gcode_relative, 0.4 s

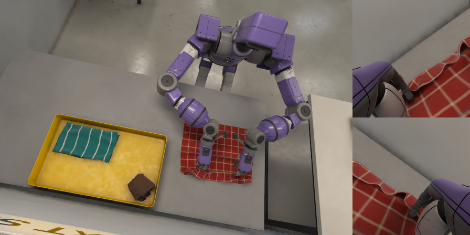R 660 -68 820, 16 1 -99, 99 0 16, 25, tips 14 18 124, 15 72 125, 6 43 74, -10 40 66. L 657 110 820, 16 0 -99, -99 0 -16, 24, tips 15 -19 125, 15 -72 125, 6 -44 74, -10 -40 66. Base. Camera 870 -297 1882, -37 5 -93, -17 98 12

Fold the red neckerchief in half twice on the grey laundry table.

T1 G91 G1 X0.0 Y0.0 Z0.0 A0.0 B0.0 C0.0 S81.4
T1 M100 (thumb) 3.6 -31.5 -7.7
T1 M100 (index) 0.4 21.3 0.2
T2 G91 G1 X0.0 Y0.0 Z0.0 A0.0 B0.0 C0.0 S79.7
T2 M100 (thumb) 3.2 31.2 -7.8
T2 M100 (index) 0.3 -20.1 0.2
